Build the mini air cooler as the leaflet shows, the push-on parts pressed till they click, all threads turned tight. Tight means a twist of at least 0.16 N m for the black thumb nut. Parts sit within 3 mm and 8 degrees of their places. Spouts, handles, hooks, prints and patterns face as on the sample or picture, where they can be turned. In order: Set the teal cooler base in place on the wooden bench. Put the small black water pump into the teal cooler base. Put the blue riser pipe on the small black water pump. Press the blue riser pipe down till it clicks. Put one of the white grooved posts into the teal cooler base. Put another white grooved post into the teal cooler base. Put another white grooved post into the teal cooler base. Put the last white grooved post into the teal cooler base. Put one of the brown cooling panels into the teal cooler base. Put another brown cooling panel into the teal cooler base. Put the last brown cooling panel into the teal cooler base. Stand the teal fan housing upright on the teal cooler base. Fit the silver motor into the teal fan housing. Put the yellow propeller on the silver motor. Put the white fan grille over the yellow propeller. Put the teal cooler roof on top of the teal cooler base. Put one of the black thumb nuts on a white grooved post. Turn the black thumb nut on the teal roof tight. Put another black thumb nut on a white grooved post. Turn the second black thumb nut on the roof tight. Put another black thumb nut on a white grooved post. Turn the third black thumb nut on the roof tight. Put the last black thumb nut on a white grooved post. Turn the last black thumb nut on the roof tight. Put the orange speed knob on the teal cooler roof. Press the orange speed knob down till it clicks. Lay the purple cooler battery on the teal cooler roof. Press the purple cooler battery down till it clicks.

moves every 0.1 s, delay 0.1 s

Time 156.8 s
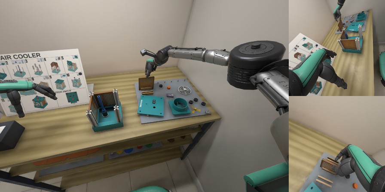C545 R508605405475597495482500598008t515530624i515563625m506544574r490540566l478539559e570536315 L396590326513599489441499420096t515512623i521394624m504394625r487393622l472396602e380556232 E486541

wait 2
R500501499
R500503499
R501506499
R501509500500501499500
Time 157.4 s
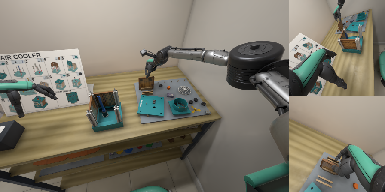C545 R508605405475597495482500598008t515530624i515563625m506544574r490540566l478539559e570536315 L396590326513599489441499420096t515512623i521394624m504394625r487393622l472396602e380556232 E486541

R501510500
R500510499
R500507499
R499504500
